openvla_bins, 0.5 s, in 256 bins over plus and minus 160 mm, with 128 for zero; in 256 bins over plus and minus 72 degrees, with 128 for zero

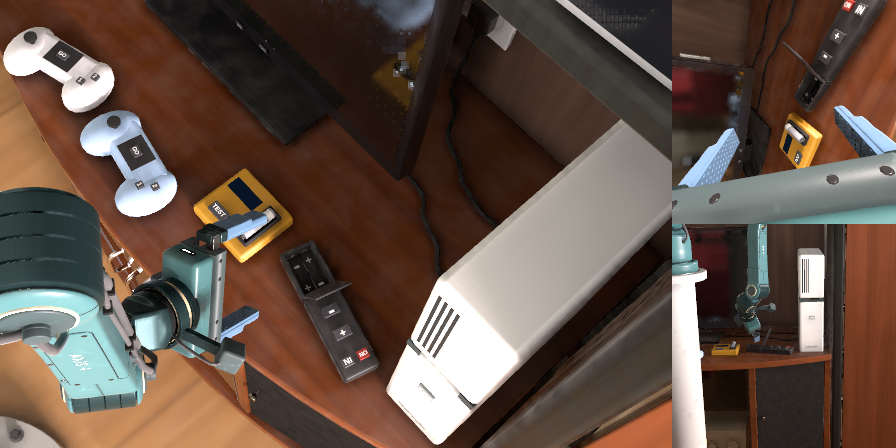R -97 50 947, 54 -28 80, -11 91 39, 110. Camera 1008, 6 -42 -91

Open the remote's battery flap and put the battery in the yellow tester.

done
